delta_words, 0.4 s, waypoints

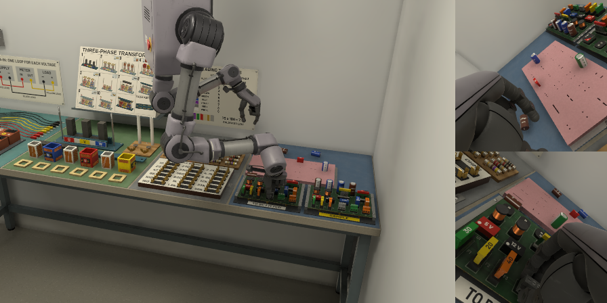R 181 823 1407, 1 100 3, 22 -3 97, 9, tips 15 35 123, 22 59 125, 5 59 125, -12 43 56, -28 40 51. L 120 687 1805, 0 100 1, -95 0 30, 21, tips 15 -22 124, 23 -71 126, 5 -43 74, -11 -40 66, -27 -37 59. Base. Camera 844, 1 42 91, 100 -3 0

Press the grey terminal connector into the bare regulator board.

R down 2 tipaway 0 open 3t500498499i500501500m500502500r500500500l500500500 L right 0 tipaway 0 open 1t500500500i499500500m500500500r500500500l500500499 B500500500
